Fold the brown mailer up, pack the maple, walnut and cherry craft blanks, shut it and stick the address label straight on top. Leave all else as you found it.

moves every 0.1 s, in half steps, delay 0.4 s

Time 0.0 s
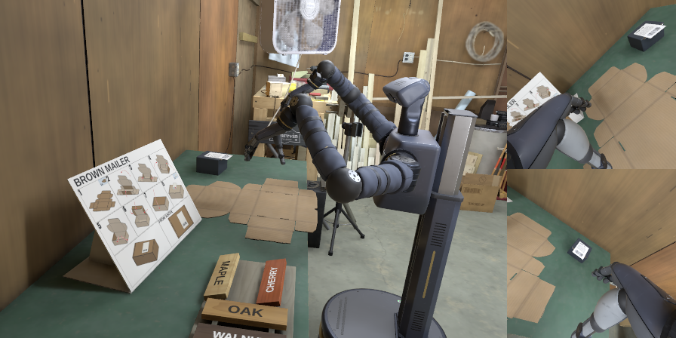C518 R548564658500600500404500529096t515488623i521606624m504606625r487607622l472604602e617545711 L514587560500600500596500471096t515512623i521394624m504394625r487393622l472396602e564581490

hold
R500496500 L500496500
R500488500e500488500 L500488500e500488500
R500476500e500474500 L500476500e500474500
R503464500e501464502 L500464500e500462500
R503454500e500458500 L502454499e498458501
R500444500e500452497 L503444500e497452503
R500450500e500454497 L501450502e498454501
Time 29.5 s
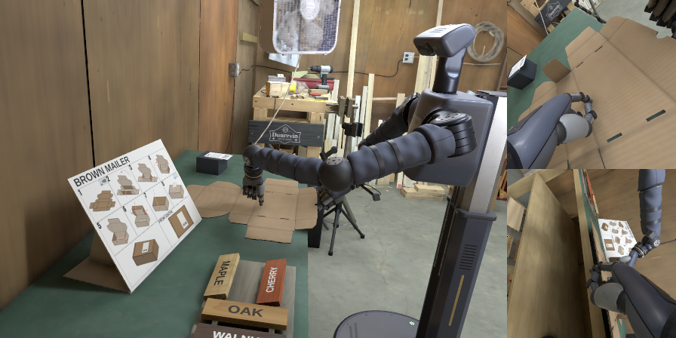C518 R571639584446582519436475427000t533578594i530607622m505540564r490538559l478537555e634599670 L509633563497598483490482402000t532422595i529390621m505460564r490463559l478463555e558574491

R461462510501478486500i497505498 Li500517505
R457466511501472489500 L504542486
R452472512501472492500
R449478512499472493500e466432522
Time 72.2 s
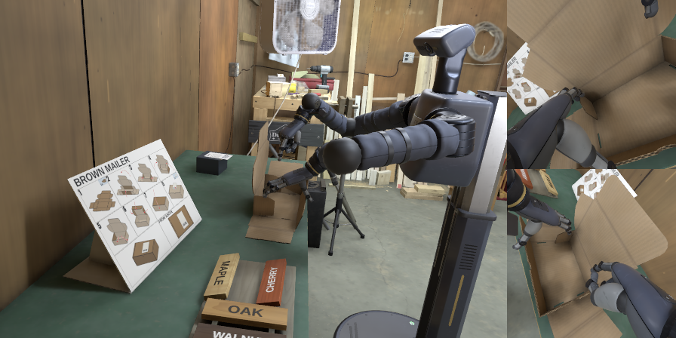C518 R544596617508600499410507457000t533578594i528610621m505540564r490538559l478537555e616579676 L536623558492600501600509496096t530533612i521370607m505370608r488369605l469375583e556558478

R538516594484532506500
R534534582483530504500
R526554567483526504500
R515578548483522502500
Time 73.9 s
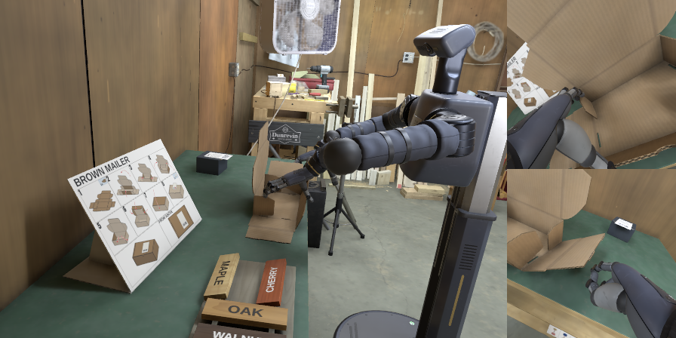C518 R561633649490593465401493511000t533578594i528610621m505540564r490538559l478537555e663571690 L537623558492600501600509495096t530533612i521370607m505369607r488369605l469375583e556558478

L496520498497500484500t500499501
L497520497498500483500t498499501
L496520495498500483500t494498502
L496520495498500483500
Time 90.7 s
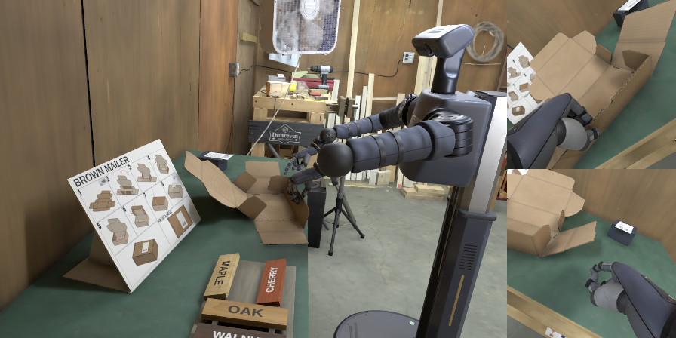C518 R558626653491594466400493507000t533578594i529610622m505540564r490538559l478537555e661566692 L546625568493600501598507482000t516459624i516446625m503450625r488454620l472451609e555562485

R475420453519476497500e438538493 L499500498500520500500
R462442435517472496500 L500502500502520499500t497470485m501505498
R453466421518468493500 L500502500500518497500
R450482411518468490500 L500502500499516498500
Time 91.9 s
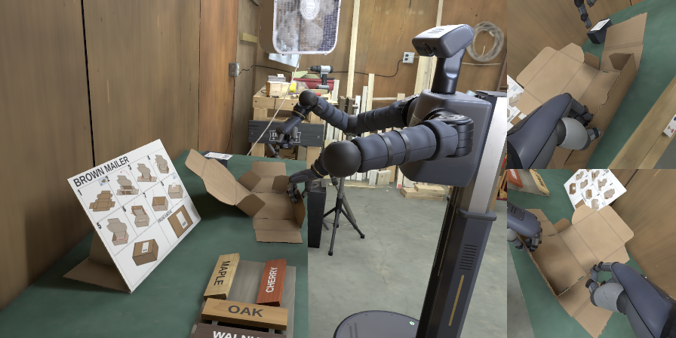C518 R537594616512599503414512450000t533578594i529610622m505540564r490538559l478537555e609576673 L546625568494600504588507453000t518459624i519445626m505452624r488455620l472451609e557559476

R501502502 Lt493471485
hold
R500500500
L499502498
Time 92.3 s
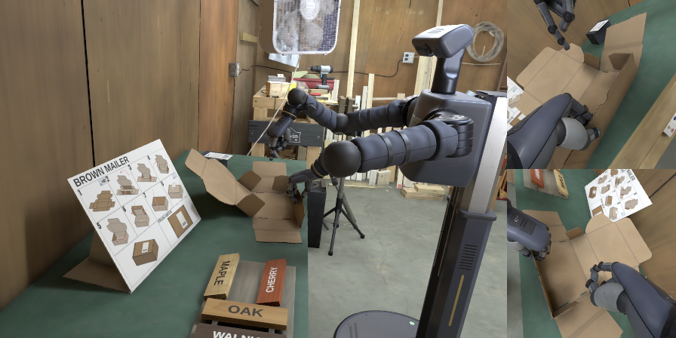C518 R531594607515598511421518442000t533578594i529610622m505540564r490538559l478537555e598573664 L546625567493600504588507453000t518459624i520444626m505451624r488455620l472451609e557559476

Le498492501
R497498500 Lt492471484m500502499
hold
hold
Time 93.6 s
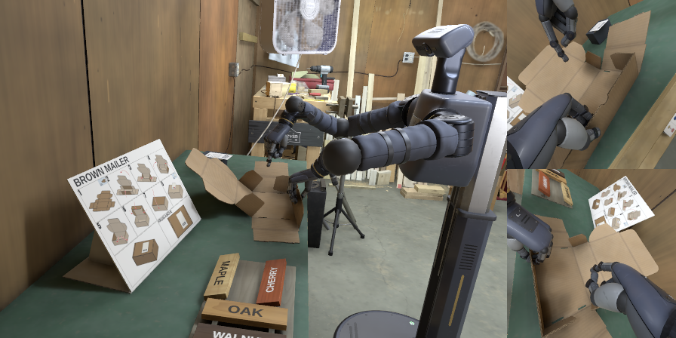C518 R526603601503600501429503430000t533578594i529610622m505540564r490538559l478537555e601582662 L546625567493600503588507453000t518459624i520445626m505451624r488455620l472451609e556558477

R500580500
R500560500
R500544500
R500536500
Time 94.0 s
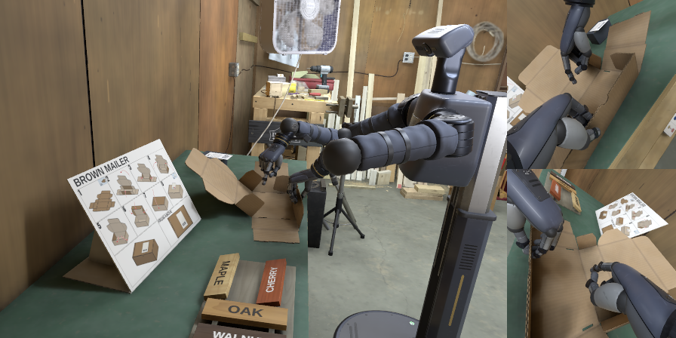C518 R523623598496600495436493424000t533578594i529610622m505540564r490538559l478537555e606592659 L546625567493600503588507453000t517459624i520444626m505451625r488455620l472451609e556558477

R501524502
R504518505
R508516512e508498509
R509516516
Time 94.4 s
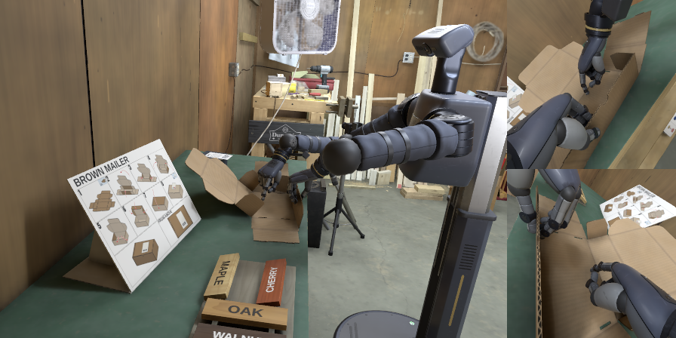C518 R523636598496600495436493424000t533578594i529610622m505540564r490538559l478537555e608596657 L546625567493600503588507453000t517459624i520444626m505451625r488455620l472451609e556558477

R511512519 Li499524488
R514510522i499494502
R515508524i499493503
R514508522 Li498522489
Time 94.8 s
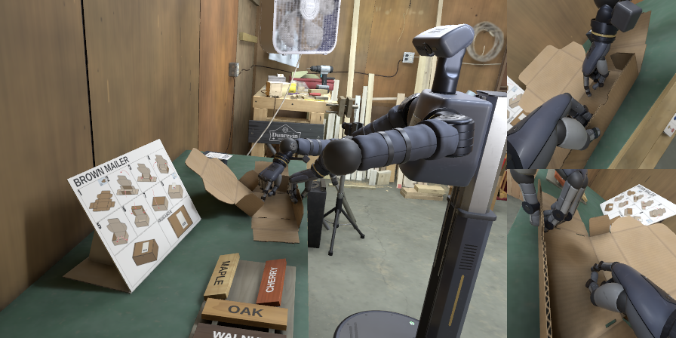C518 R523638599494600493436491424000t533578594i530615619m505540564r490538559l478537555e610596658 L546625567493600503588507453000t517459624i520444626m504451625r488455620l472451609e556558477

R513508521i499491503
R512508516i498490504
R511506506508508491500i498489504
R508502501514516485500i498489505
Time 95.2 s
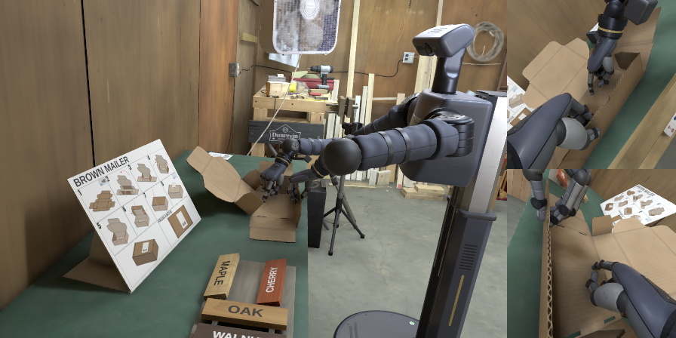C518 R526638602494600493436491424000t533578594i530617618m505540564r490538559l478537555e613596661 L546625567493600503588508453000t517459624i521445626m504450625r488455620l472451609e556558477

R507502496515518484500i498488505
R507504496517518483500i498487505
R509508498517518483500i497486505
R509510498515518484500
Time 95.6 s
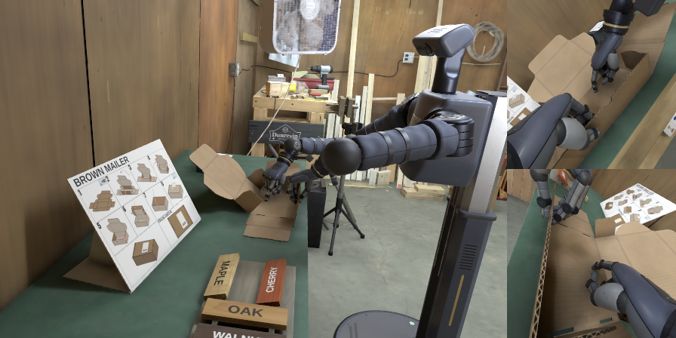C518 R528638604497600495433494426000t533578594i530616618m505540564r490538559l478537555e613595662 L546625567493600503588507453000t517459624i522445625m504450625r488454620l472451609e556558477

R509514498517518483500i496485505
R508516501517516483500 Lt490472485i497522489m500503499r500502499
R508526503514510485500i496484506
R509534508
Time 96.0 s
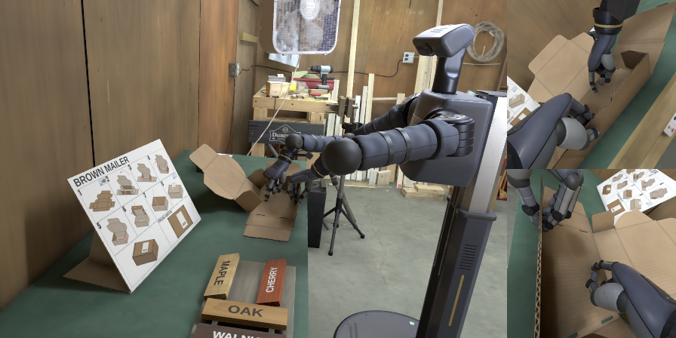C518 R529636602505600503424505435000t533578594i530615619m505540564r490538559l478537555e610594661 L546625567493600503588508453000t517459624i522445625m504449625r488454620l472451609e556558477

R515536514i495484506
R517536517i495481506
hold
Ri495477508 Li498523489r501503499
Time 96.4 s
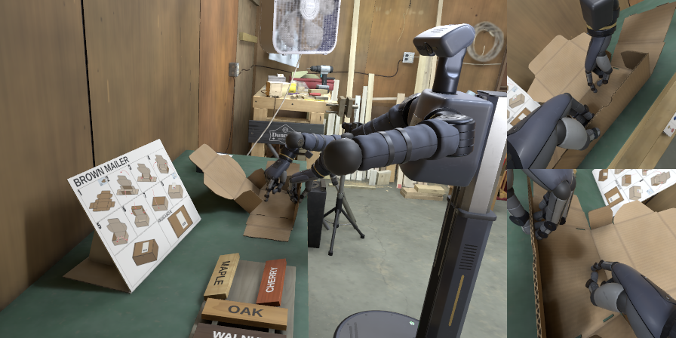C518 R530635601509599506419511442000t533578594i530614620m505540564r490538559l478537555e608594659 L546625567493600503588508453000t517459624i521445625m504449625r488455620l472451609e556558477

Ri495476508
Ri495474508
Ri495473508 Lt497480491i500512495m500503499
Ri495472508 Lt497493498i500506498m500501500r500501499
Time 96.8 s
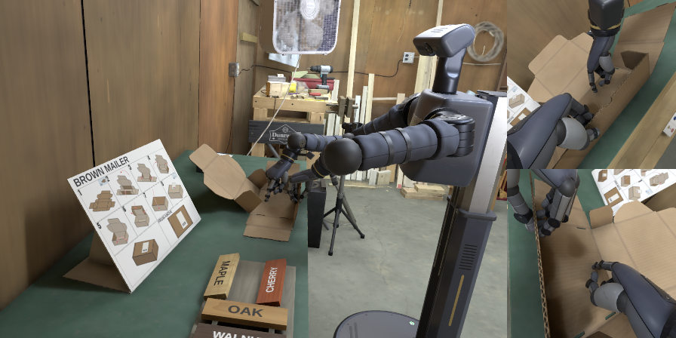C518 R531635602508600505419510442000t533578594i529618618m505540564r490538559l478537555e610594660 L546625567493600504588508453000t516459624i520445626m504449625r488455620l472451609e556558477

Ri495471508 Lt500501500i500499500m500499500r500499500l500499500
Ri496471508 Lt499502500i500498500m500498500r500497500l500497500
Ri496470508 Lt499503499i500496500m500496500l500496500
Ri496469508 Lt499503500i500496500m500495500r500495500l500495500
Ri495468508 Lt498513500i500488500m500487500r499481501l500485500
Lt498518500i500483500m500479500r500477501l500480500
Ri495468508 Lt498526500i500479500m500477500r500469501l499476501
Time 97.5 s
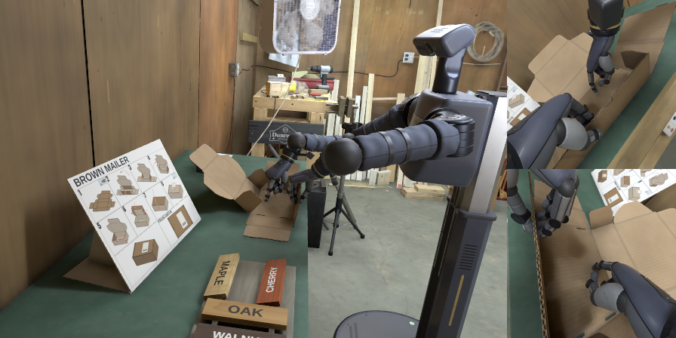C518 R531635602508600505419510442000t533578594i529617618m505540564r490538559l478537555e610594660 L546625567493600504588507453002t517462624i521442626m504447625r488453620l472448609e556558476

Ri495467508 Lt500525500i500475500m500477500r500470501l500474499
Ri495466508 Lt500528500i500474500m500477501r500477501l500477497
Ri495465507 Lt500525498i500476497m500476500r500474499l500476491
R512534514i495464507 L497496503t500525493i500477491m500472494r500478495l500479489
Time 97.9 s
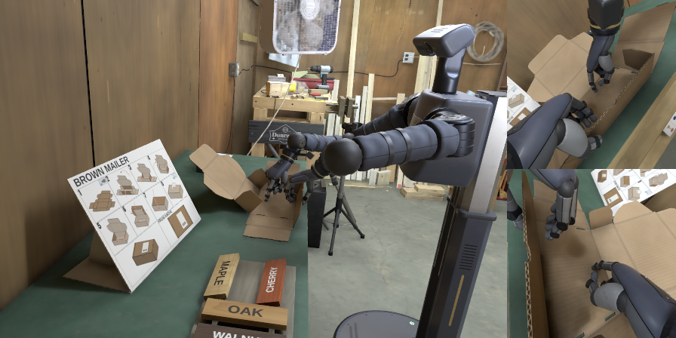C518 R531635602508600505419510442000t533578594i529616619m505540564r490538559l478537555e610594660 L546625567494600504588507453039t515480624i521425626m504427626r488429621l472427610e556558476

R511536509i495464507 L494486500t501522490i500474484m500471487r500472488l499476482
R510538505 L492474494t500522485i500478485m500476485r500477486l498478481
R511540506i496466505 L488460489t497516488i500487491
L481448487500500497500t499509492i500494494m500493494
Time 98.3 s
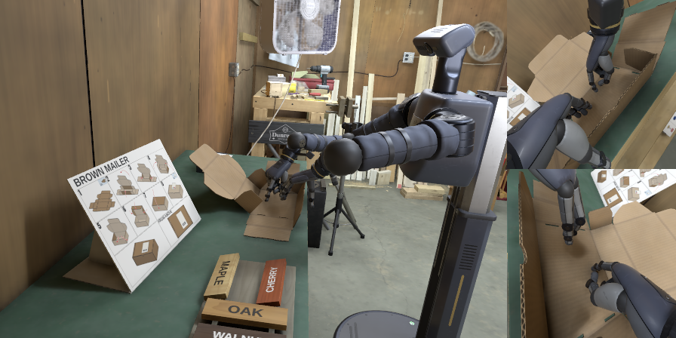C518 R531635601508600505419509442000t533578594i529613620m505540564r490538559l478537555e610594660 L546625567493600504588507453096t515513623i521394624m504396625r488395621l472398604e556557476

L470440486498496494500t500507494m500496497r500496496l499496495
Ri497470504 L454440487497488490500m500497498l499497496e501448489
L438454490494480484500t501501498
Ri498471504 L429470495493478480500
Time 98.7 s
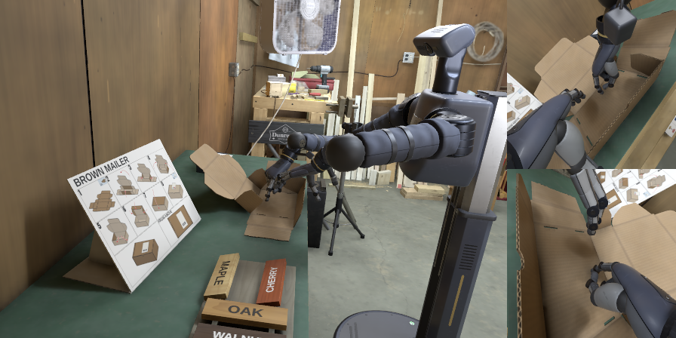C518 R530634601507600504418508443000t533578594i527609622m505540564r490538559l478537555e609594660 L544616565494600504588507453096t514534610i521373610m504373610r488372607l470378587e557552473

L428482499493476477500
Ri498471505 L429490500495476478500
Ri498472505 L429492500493476480500
L429494500493476480500
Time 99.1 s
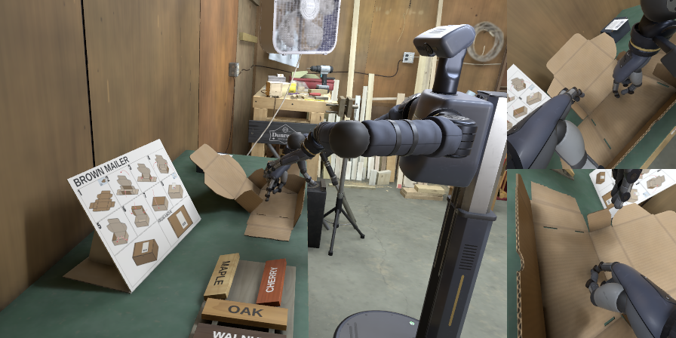C518 R530634600507600504418508443000t533578594i527608622m505540564r490538559l478537555e609595660 L533606562504600500593496464096t515536606i521371607m504370608r488369605l470377586e557544473

L429494500493476480500e488490547
Ri498472505 L442496500494480484500
L469498500496490493500
L490502501
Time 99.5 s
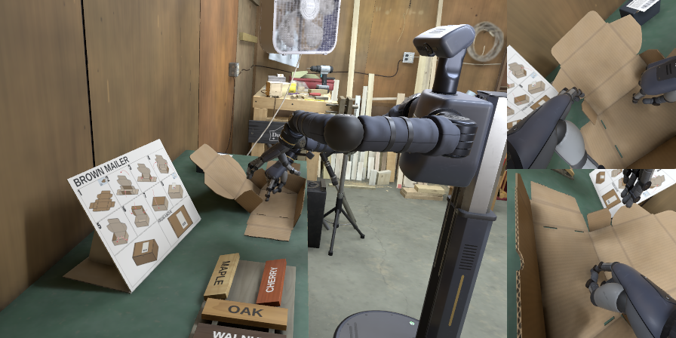C518 R530634601507600504418508443000t533578594i528609622m505540564r490538559l478537555e609594660 L519603561521598498596479482096t515536606i521371607m504370608r488369605l470377586e554543480

hold
hold
hold
Ri498473505
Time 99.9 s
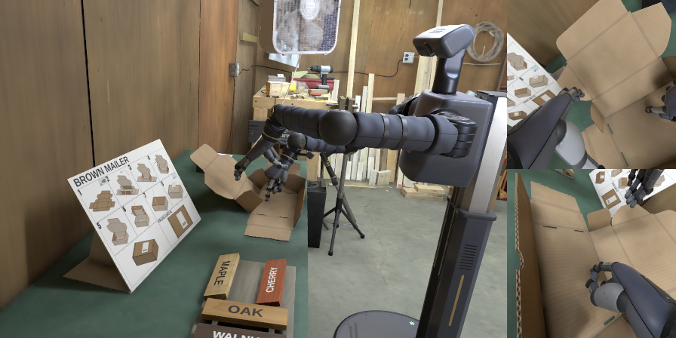C518 R530635601507600504418508443000t533578594i528609622m505540564r490538559l478537555e609595660 L512602561529596498595471491096t515536606i521371607m504370608r488369605l470377585e553541485

L493504504
L491506505
hold
hold
hold
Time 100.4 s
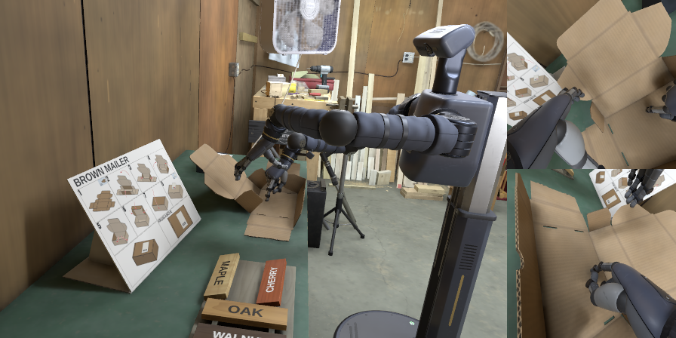C518 R530635601507600504418508443000t533578594i528609622m505540564r490538559l478537555e609595660 L512602561528596497596472491096t515536606i521371607m504370608r488369605l470376585e553541485

L494528502
Ri499474505 L493552504499498498500
L495558504500498497500
L500548503
L508536501
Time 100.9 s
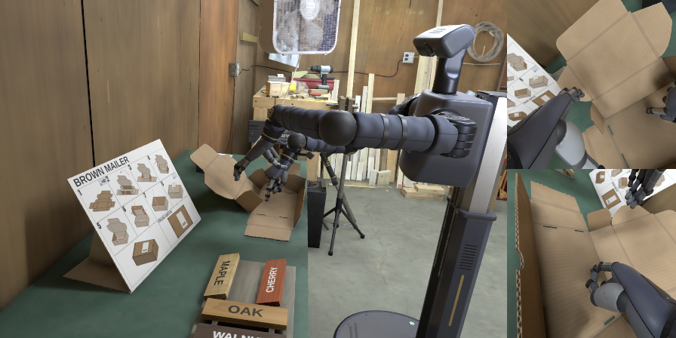C518 R530635601507600505418508443000t533578594i528609622m505540564r490538559l478537555e609594660 L512603561528596498596472491096t515536606i521371607m504370608r488369605l470376585e553543486

Ri498474504 L517524498
L524514498500498506500
L531510497501498510500e505494478
L537508497500498513500e504494480
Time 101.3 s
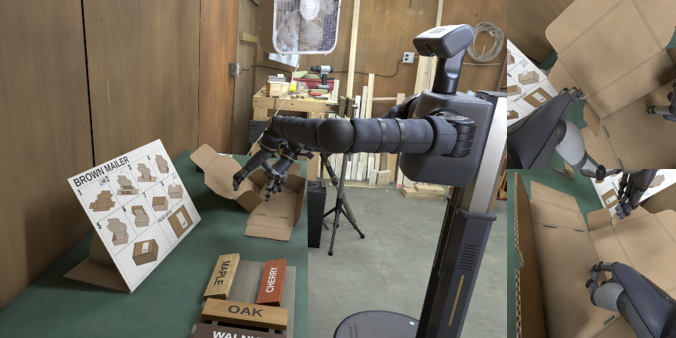C518 R530635601507600504418508443000t533578594i529609622m505540564r490538559l478537555e610594660 L512614562529596498595471492096t515536606i521371607m504370608r488369605l470376585e553548487

L539510496500496513500m500502501e504496480
L538512499500496513500
Ri497474505 L538514499499498511500m500504502
L537518500501498510500m500506503
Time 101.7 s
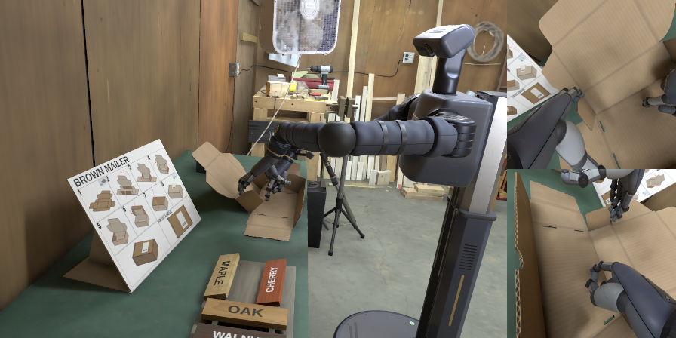C518 R530635601507600504418508443000t533578594i529609621m505540564r490538559l478537555e610594660 L518616561523597499597476493096t515536606i521371607m504367607r488369605l470376585e554548483

L537520500501496510500m500506504
L535524501499496508500m500507504
L533526501500498506500m500508504
L520526501500498506500m500508505
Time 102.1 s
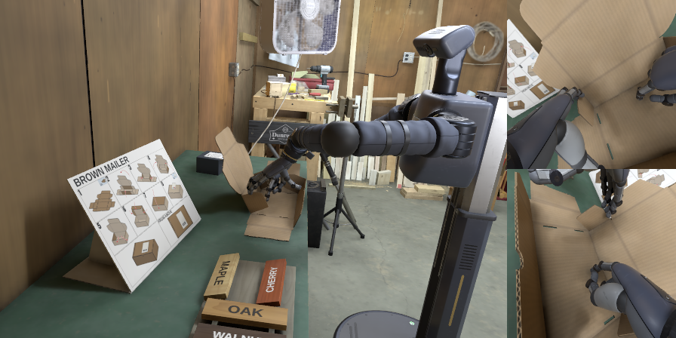C518 R530635601507600505418508443000t533578594i529609621m505540564r490538559l478537555e609595660 L526617560512599500599488495096t515536606i521371607m504366606r488369605l470376584e554548480

Ri498473506 L506524500498500507500
L498520501m501507505
Lm501508505
hold
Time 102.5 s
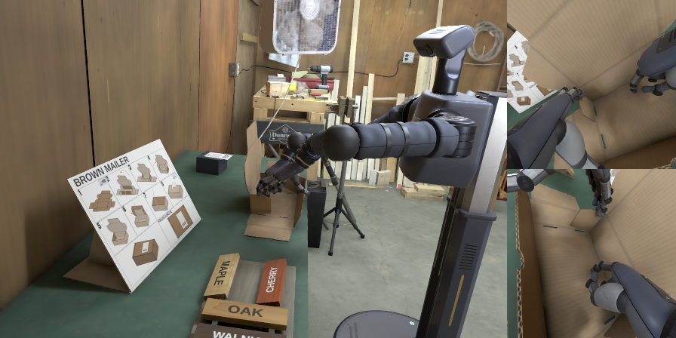C518 R531635601507600505418508443000t533578594i528610621m505540564r490538559l478537555e609595660 L533620560503600501600497497096t515536606i521371607m504368606r488369605l470376584e554551481

hold
Lt505495507
Ri499473505 L498512501499500493500t506485513
Lt506484513
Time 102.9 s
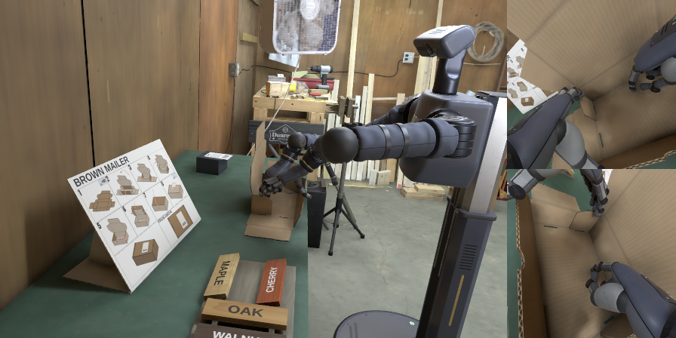C518 R531635601507600505418508443000t533578594i528610622m505540564r490538559l478537555e609595660 L533622560497600500600503497096t515536606i521371607m504368607r488369605l470376584e554552481

Lt503483510
Lt506481509m500508505
L494514500t505481507
Lt503485504
Lt496493501
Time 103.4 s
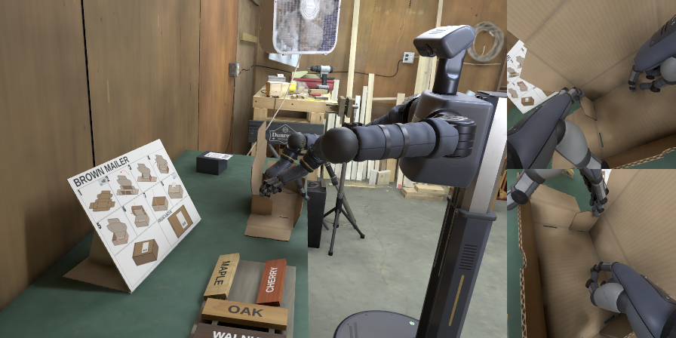C518 R531635601507600505418508443000t533578594i529610622m505540564r490538559l478537555e609595660 L534621560498600500600502497096t520526617i521371607m504369608r488369605l470376584e554552481

Lt495500499
Lt497504499
Lt506503500
Ri498473504 Lt510500500
